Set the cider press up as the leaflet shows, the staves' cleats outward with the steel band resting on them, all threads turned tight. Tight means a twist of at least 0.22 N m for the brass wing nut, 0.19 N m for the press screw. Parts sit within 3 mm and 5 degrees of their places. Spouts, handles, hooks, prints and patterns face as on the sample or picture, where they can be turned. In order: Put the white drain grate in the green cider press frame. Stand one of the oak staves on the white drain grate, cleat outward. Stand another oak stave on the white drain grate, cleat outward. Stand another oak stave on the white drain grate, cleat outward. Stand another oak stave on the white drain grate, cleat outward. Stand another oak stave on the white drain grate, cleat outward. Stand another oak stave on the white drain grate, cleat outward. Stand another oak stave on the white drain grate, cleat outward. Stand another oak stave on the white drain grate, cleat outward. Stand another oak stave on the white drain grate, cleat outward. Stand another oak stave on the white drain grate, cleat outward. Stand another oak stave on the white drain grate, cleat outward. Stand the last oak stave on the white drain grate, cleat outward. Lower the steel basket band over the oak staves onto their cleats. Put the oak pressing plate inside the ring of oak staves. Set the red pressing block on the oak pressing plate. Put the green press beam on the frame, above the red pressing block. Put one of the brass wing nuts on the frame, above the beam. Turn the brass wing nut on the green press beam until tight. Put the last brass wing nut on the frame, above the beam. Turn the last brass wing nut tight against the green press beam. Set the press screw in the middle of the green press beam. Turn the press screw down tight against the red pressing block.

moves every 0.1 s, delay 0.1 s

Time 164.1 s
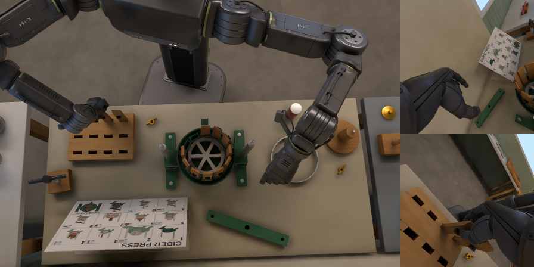C578 R409794328519597485493517598008t514532603i519553604m503552603r492533556l482533550e357705347 L544724270494599492556511582032t513491604i513430606m505464562r491466556l482468550e595711352

Rt500510496
Ri500495498m500496498
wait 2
R500488501e499488502
R500475501
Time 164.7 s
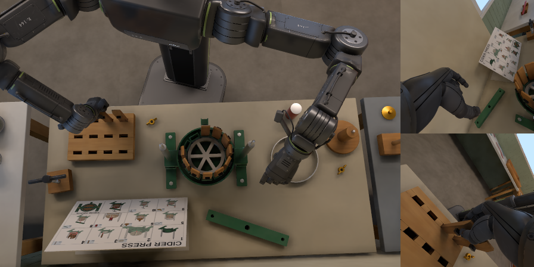C578 R409794328519597485493517598007t514533603i519553604m503552602r492533556l482533550e357704347 L544724270494599492556511582032t513491604i513430606m505464562r491466556l482468550e595711352

R500461501
R500451501500503500500
R501438501500516500500e488468527
R503427501500532500500e485466537
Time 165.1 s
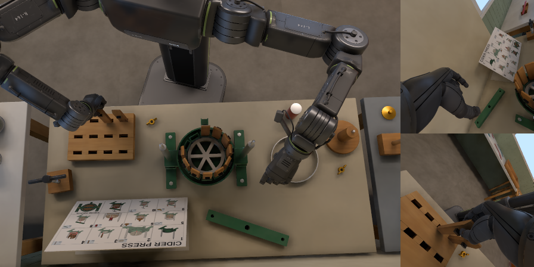C578 R409781328518597484495517598007t514533603i519553604m503552602r492533556l482533550e355696352 L544724270494599492556511582032t513491604i513430606m505464562r491466556l482468550e595711352

R508419501500544500500e485466543
R514417500501549500500e488468541
R522427498501548499500e495470531
R530444496501544499500
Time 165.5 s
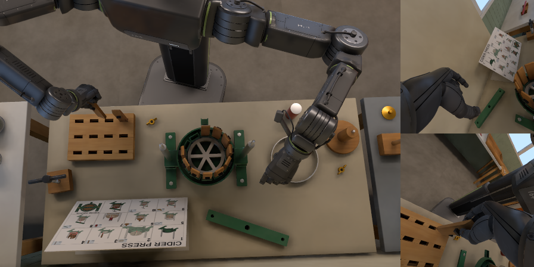C578 R411756328509597477539518590007t514533603i519553604m503552602r492533556l482533550e351685365 L543724270494599492556511582032t513491604i513430606m505464562r491466556l482468550e595711352

R539470493501540499500
R547494491500538499500
R554520489500542499500
R559539488500547499500e531486457
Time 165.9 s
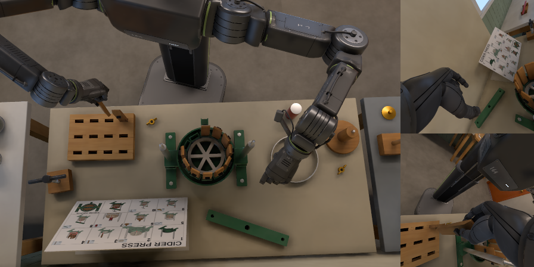C578 R423746325498597476575518564007t514533603i519553604m503552602r492533556l482533550e355679361 L543724270494599492556510582032t513491604i513430606m505464562r491466556l482468550e595711352

R559543489500546499500e539487451
R556540490499542498500e551480450
R553534491499537497500e562475452
R552527492499535497500e560486455
